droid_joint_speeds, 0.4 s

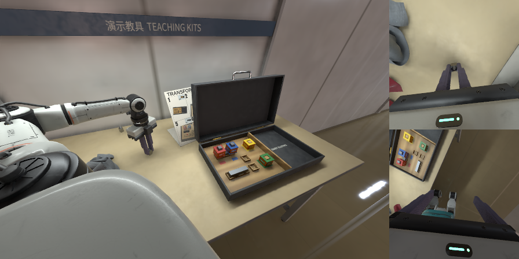R joints 154 11 -129 65 -28 104 -141, 426 -111 1235, 0 0 -100, 0 -100 0, 128. L joints 95 108 -103 105 86 -83 108, 267 578 825, 0 0 -100, 94 35 0, 19. Torso joints 310. Base. Head 49 36. Camera 128 66 1296, 54 61 -58, 75 -66 0

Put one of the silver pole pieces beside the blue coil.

[0.00, 0.00, 0.00, 0.00, 0.00, 0.00, 0.00, 0.00, 0.05, -0.04, 0.40, 0.17, 0.11, -0.43, 0.05, 0.90, 0.000, 0.000, 0.000, 0.000, 0.00, 0.00]
